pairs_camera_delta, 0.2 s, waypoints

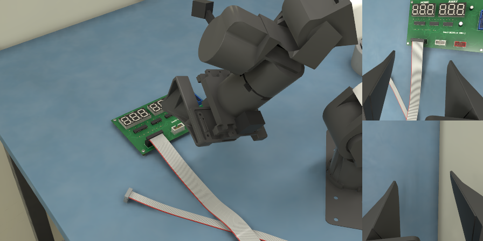R 168 -439 1092, -60 67 44, -67 -72 17, 75. L 10 -27 747, -53 45 72, 79 -5 61, 75. Camera 584, 0 -74 -68

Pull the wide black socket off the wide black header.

L: grip=-7
